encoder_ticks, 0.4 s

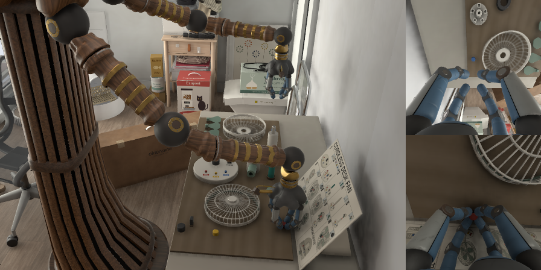R joints 26 49 -68 45 46 -75 -33, 797 -280 807, 0 0 -100, 65 76 0, 15, tips 0 -17 178, 17 0 178, 0 17 178, -17 0 178. L joints 47 63 -79 69 61 -89 64, 790 407 1000, 0 0 -100, -70 -71 0, 33, tips 0 26 179, 26 0 178, 0 -26 178, -27 0 178. Torso joints 534. Base. Camera 623 -1470 1886, -9 85 -52, 99 10 0
2349,2605,1279,2560,2574,1198,1667,15,0,-17,178,17,0,178,0,17,178,-17,0,178,2584,2760,1148,2828,2738,1033,2777,33,0,26,179,26,0,178,0,-26,178,-27,0,178,534,0,0,2048

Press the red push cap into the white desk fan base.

2381,2610,1249,2622,2583,1168,1682,0,0,6,163,-16,0,154,0,-15,155,16,0,154,2585,2759,1148,2829,2738,1033,2778,34,0,27,179,27,0,178,0,-27,178,-27,0,178,534,0,0,2048
